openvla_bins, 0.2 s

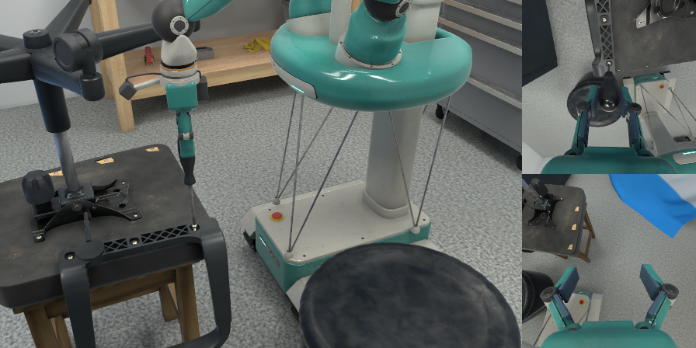R -275 -489 1486, -54 84 10, -56 -44 70, 96. L -141 -57 1006, 2 85 53, -20 -52 83, 34. Camera 1284, -1 -85 -53

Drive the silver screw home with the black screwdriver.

128 128 128 128 128 128 255 128 129 129 128 128 128 74
